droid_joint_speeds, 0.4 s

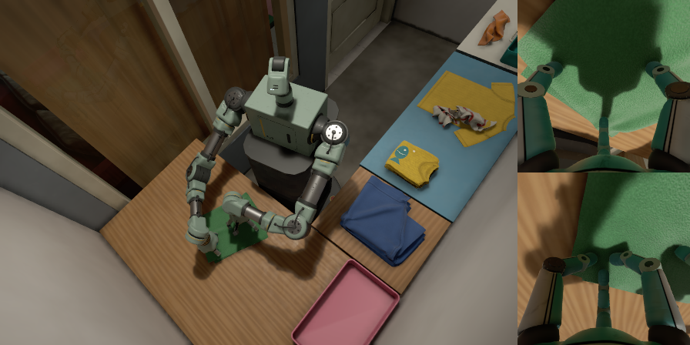R joints 59 14 -55 68 95 -124 -48, 588 -114 806, 0 0 -100, -67 74 0, 21, tips 0 -20 144, 16 9 144, -15 9 143. L joints 70 6 -91 96 -145 109 17, 415 -53 806, 0 0 -100, 79 -61 -1, 129, tips 0 73 147, 63 -36 147, -63 -36 147. Torso joints 360. Base. Camera 674 439 2204, -32 -35 -88, -50 85 -16

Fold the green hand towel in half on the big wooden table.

[0.00, 0.00, 0.00, 0.00, 0.00, 0.00, 0.00, 0.75, 0.000, -0.023, 0.008, 0.027, 0.015, 0.012, -0.032, 0.018, 0.014, 0.00, -0.01, 0.00, -0.01, 0.00, 0.00, 0.00, 0.09, 0.000, 0.000, 0.000, 0.000, 0.000, 0.000, 0.000, 0.000, 0.000, 0.000, 0.000, 0.000, 0.000]
